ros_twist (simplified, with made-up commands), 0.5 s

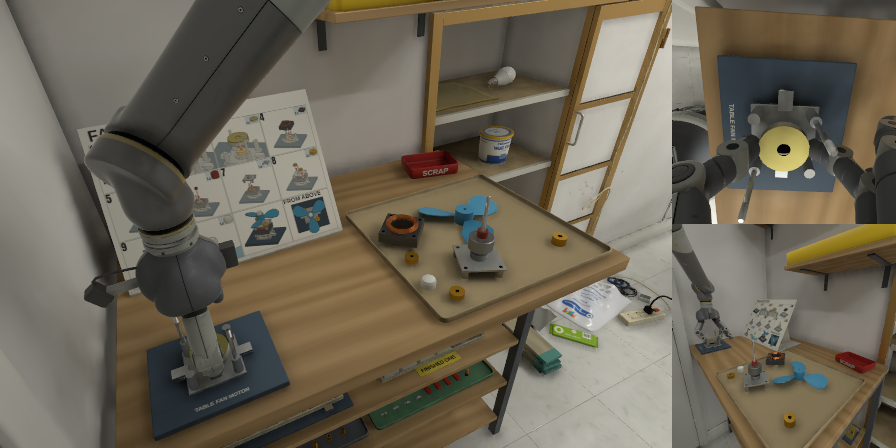R 544 491 52, 0 0 -100, 100 1 0, 45, tips 0 -35 175, 30 101 174, 0 33 178, -30 100 174. Base. Camera 117 463 488, 78 -32 -55, -41 -91 -5

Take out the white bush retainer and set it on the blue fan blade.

twist: {linear: {x: 0.000, y: 0.001, z: 0.011}, angular: {x: 0.00, y: 0.00, z: 0.00}}
gripper: {position: 0.030}
thumb: {thumb_x: 0.000, thumb_y: 0.000, thumb_z: 0.000}
index: {index_x: 0.000, index_y: 0.000, index_z: 0.000}
middle: {middle_x: 0.000, middle_y: 0.000, middle_z: 0.000}
ring: {ring_x: 0.000, ring_y: -0.009, ring_z: 0.004}
cmd_vel: {linear: {x: 0.000, y: 0.000}, angular: {z: 0.000}}
